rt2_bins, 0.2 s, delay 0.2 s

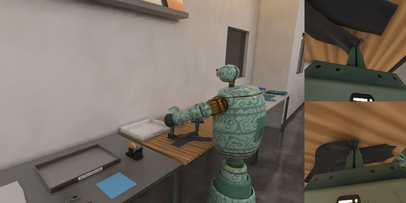R 395 -105 62, 0 0 -100, -82 -57 -1, 4. L 508 116 60, 8 0 -100, -5 100 -1, 4. Base. Camera -474 1359 706, 68 -70 -22, -71 -70 -1

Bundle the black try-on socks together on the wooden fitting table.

0 116 128 133 128 128 128 252 116 132 134 128 128 128 251 128 128 128
